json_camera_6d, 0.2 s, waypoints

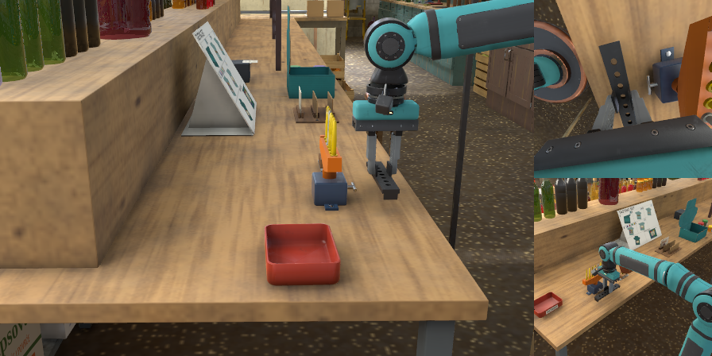R 213 -20 1138, 1 95 31, -100 1 -1, 29. Camera 1290, -1 -95 -31
{"arm": {"position": [0.213, -0.020, 1.138], "rotation": [0.010, 0.308, -0.951, -1.000, 0.010, -0.008], "gripper": 0.029}}

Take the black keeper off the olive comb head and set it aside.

{"arm": {"position": [0.214, 0.008, 1.148], "rotation": [0.010, 0.307, -0.952, -1.000, 0.011, -0.007], "gripper": 0.042}}
